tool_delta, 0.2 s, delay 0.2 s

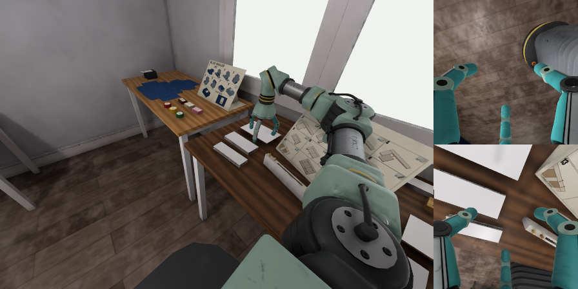R 199 416 623, 0 100 1, 48 1 -88, 105, tips 0 -60 147, 52 30 147, -53 30 147. L -512 347 -189, 6 100 -4, 60 -1 80, 104, tips 0 60 147, 52 -30 147, -52 -30 146. Base. Head -44 38. Camera 544, 0 61 79, 100 0 0

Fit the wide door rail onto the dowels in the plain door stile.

R502498503500500500501t500499500i500500500m500500500 L501503499500500500501t500500500i500500499m500500500 B549428581 E501500
